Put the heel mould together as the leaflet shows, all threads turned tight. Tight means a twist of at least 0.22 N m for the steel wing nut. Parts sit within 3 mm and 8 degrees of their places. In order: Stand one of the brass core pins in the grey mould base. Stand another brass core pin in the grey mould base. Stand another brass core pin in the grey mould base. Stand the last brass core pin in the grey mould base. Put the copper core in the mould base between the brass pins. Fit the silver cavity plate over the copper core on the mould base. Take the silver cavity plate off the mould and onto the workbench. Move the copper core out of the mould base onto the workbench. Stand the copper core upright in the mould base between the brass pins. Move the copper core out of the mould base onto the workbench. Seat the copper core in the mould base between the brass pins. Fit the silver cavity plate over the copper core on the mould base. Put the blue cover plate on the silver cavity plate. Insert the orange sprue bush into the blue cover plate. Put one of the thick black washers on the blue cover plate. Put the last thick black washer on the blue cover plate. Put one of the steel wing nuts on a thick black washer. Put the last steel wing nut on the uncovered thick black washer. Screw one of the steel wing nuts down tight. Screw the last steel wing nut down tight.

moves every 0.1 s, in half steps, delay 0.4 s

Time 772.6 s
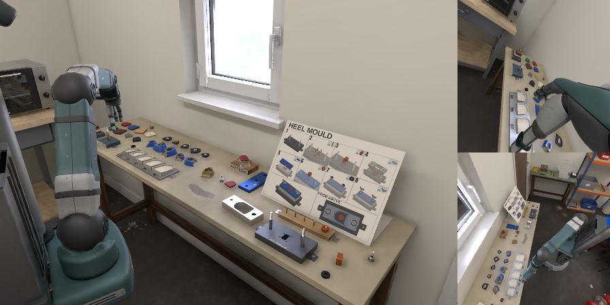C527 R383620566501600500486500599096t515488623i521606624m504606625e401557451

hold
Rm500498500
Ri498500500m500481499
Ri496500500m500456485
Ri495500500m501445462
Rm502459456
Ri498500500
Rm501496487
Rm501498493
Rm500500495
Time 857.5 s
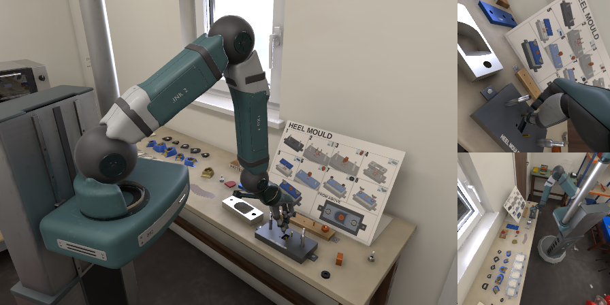C527 R540664448517597484568500573000t515538625i516554626m506544572e500525426

R500502500
R498506498
R498508498
R496506498t501502499
Rt500501500i500499500
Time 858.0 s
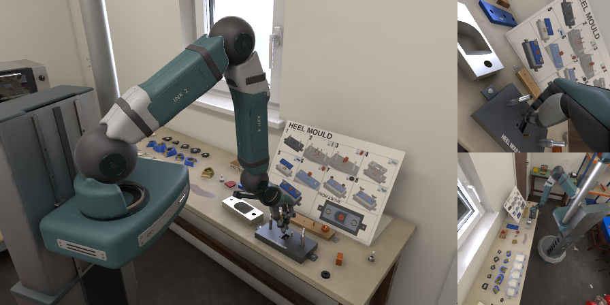C527 R540664449517597484568500573000t515538625i516554626m506544572e500525426

Rt500499500i500501500
Rt500497500i500503500
Rt500495500i500505500
Ri499505500
Rt500498500m500500501
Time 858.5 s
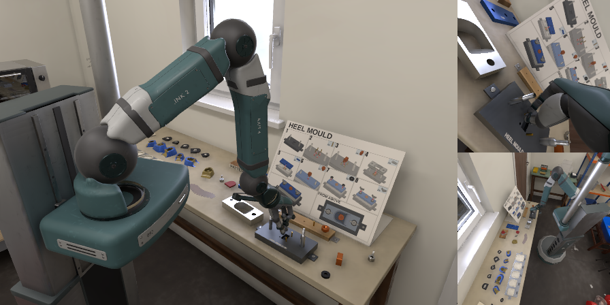C527 R539666448518597484568500573000t515538625i516554626m506544572e501526426

Rm500500502
Rt500501500
hold
hold
hold
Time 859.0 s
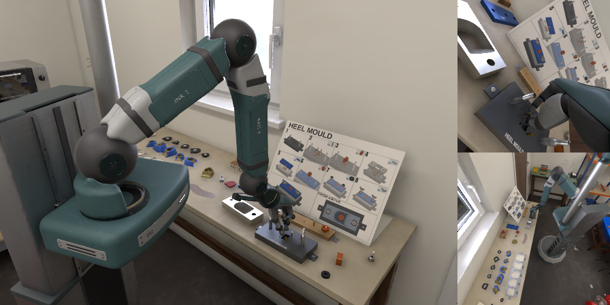C527 R539666448518597483568500573003t515533625i516559626m506544572e501526426

R509482505
R524466515t501496500i500503500
R551472530
R576488543t500497500
R588496540
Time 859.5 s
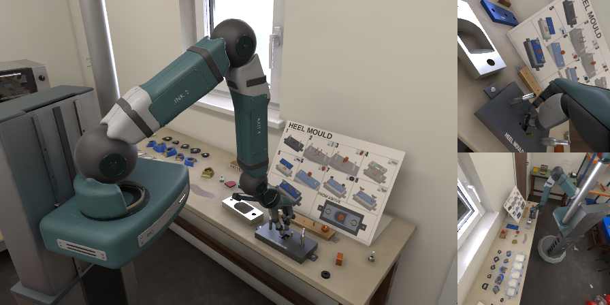C527 R539666448518597483568500573003t515534625i515560626m506544574e501526426

R587502530500502500500
R566512518500504498500
R541522509
R522530504
R508530501
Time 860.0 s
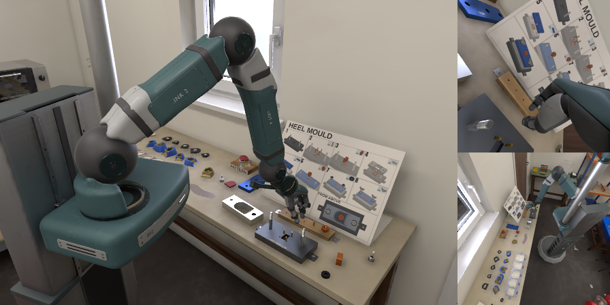C527 R555660456517597483568501573007t515530625i516562626m506544574e501526426

R500518500
R498506500
hold
hold
Rt500507500i501493500
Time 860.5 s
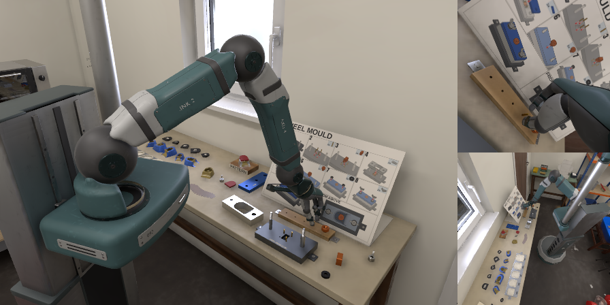C527 R566667459517597483569500572007t515530625i516563626m506544574e506535427

hold
Rt500507499i501492499
Rt500506499i501492499
Rt500505500
Rt500501500i500498499
Rm500500499
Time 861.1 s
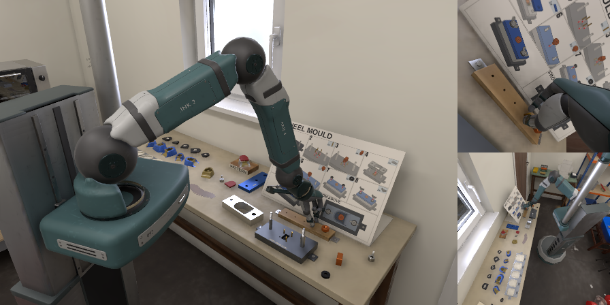C527 R566667459518597483569500572003t515533625i516560626m506544574e506535427

Rm500500498
Rt501502499
R500494500
R500482500
R494466497
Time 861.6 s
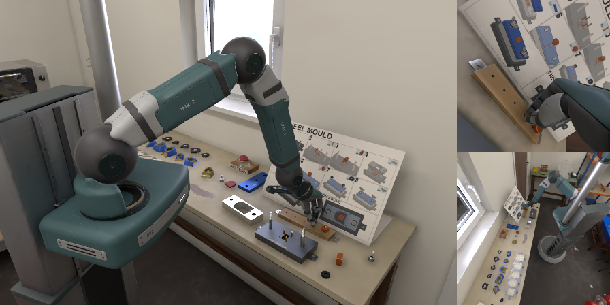C527 R566667459518597483569500572000t515537625i516554626m506544574e506535427

R484450496
R461454492500498500500
R428476482500496500500
R409494470
R406500459500498502500
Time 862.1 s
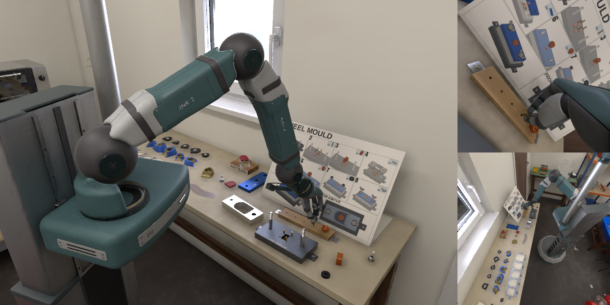C527 R565663459518597483569500572000t515538624i516554626m506544572e505532426

R416502456
R432506462
R455514475
R479524488
R494524495
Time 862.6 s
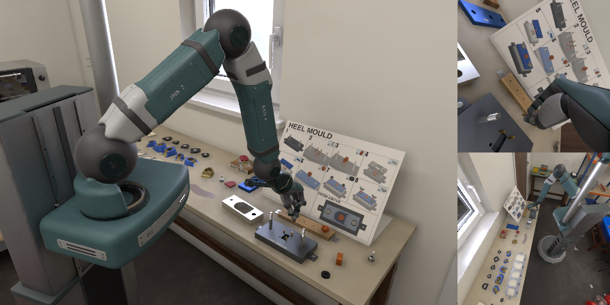C527 R546657452518597484568500574000t515538624i516554626m506544572e497521424

hold
R500502500
Rt499501499m500500499
hold
R500502498
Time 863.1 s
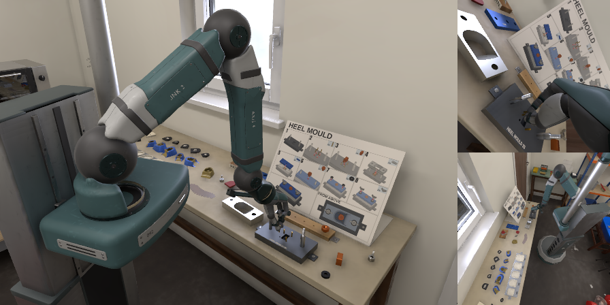C527 R536661447518597484568500574000t515538624i516554626m506544572e498522425

R499504492500502500500
R497504490
R497504490
R501504492500502500500
R504504496
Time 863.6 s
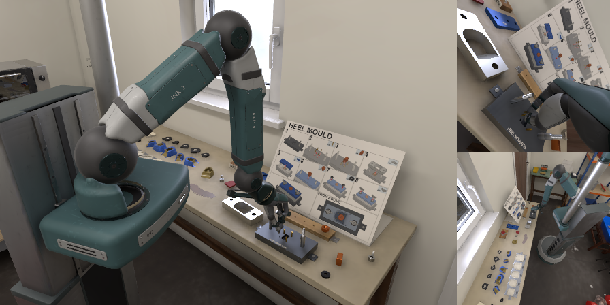C527 R536662447518597483568500574000t515538624i516554625m506544571e498522425

R504504498
R502504498
R500504500
hold
Rt501501500
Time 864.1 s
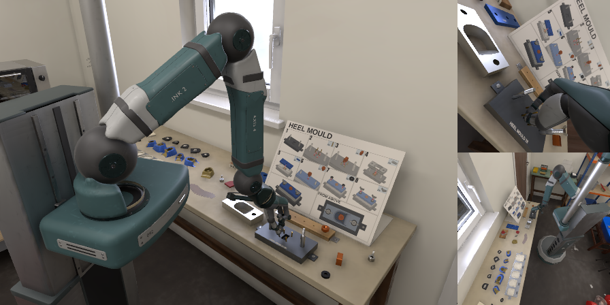C527 R535663444517597483569500573000t515537624i516554625m506544571e500524424

hold
hold
R500494500
R500490504
R499490510500498500500
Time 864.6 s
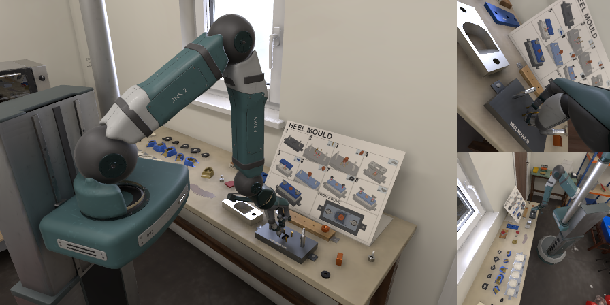C527 R536664444517597483569500572000t514538624i516554625m506544571e500524425

R499492512500496498500
R499496508
R500498504
hold
hold
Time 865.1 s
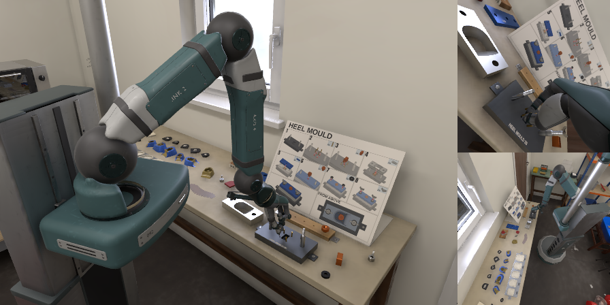C527 R536662445517597483568500573000t515537624i516554625m506544571e499523425

R497504492500502500500
R496510485
R499510488500502500500
R505506494
R504504498
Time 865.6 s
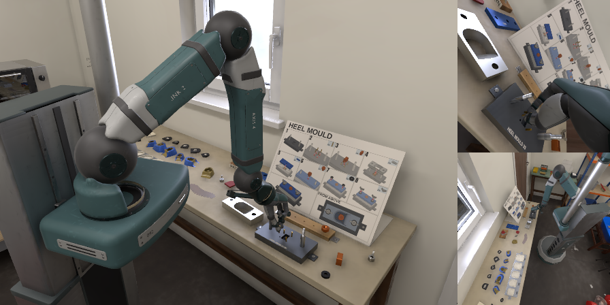C527 R536662447518597484567500574000t515537624i516554625m506544571e498522425

hold
R500502500
hold
hold
hold
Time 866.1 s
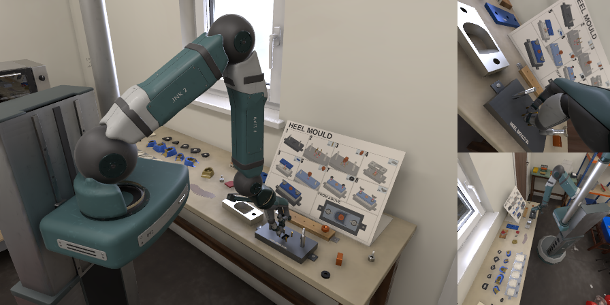C527 R536664445518597483569500573000t515537624i516554625m506544571e500524425

R500502500
R500506498
R500508498
R500506498
R500504500t500501500i500499500
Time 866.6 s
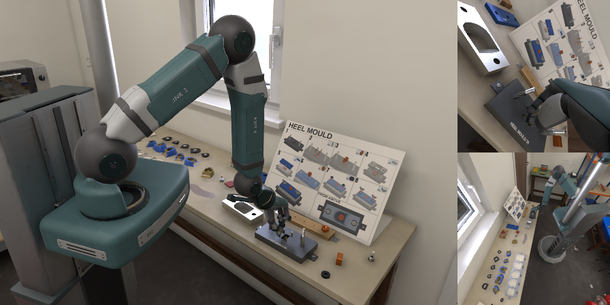C527 R536664445518597483569500573000t515537624i516554625m506544571e500524425

Rt500499500i500501500
Rt500497500i500503500
Rt500497500i500503500
Ri499504500
Rm500500502
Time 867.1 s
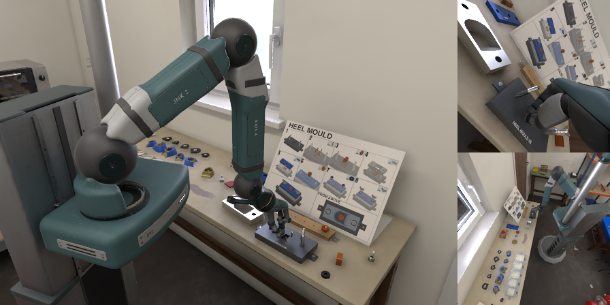C527 R536666444518597483569500573000t515537624i516554626m506544571e501526425

hold
Ri500502500
Rm500500501
Ri500502500
hold
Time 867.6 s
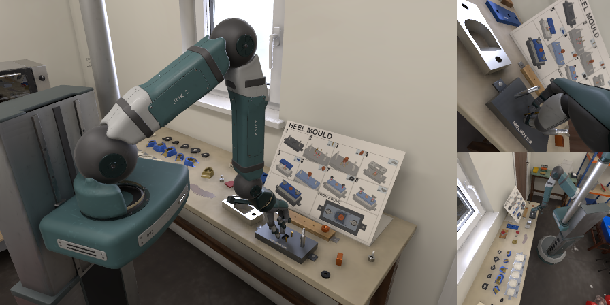C527 R536666444518597483569500573001t515534624i516558625m506544572e501526425

Ri499503501
R502496498500502500500
R504480498502504502500
R509462495504508502500t500494500i499509500
R520452484512520503500t500491500i499511500
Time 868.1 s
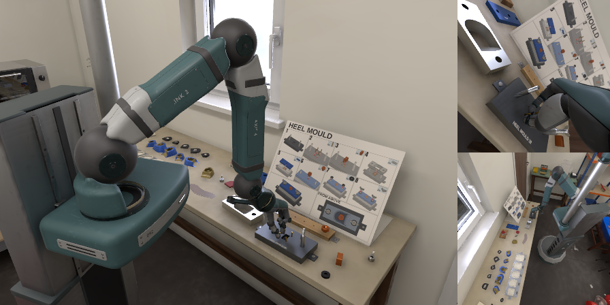C527 R536666444518597483569500573002t515534624i516558625m506544574e501526425

R535446476519534506500i500507500
R544446471523540507500m500500501
R546452469523542507500
R546462469526542505500
R546472467526542505500
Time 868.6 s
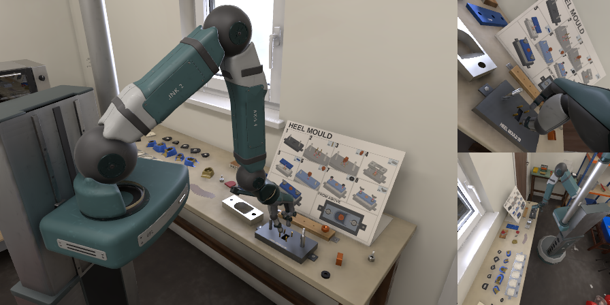C527 R539657442514598488577497564013t515528624i515568626m506544574e498520421

R546484467526542505500
R546492467526542503500
R548502465528542503500
R546510465528540503500
R546520465528540503500
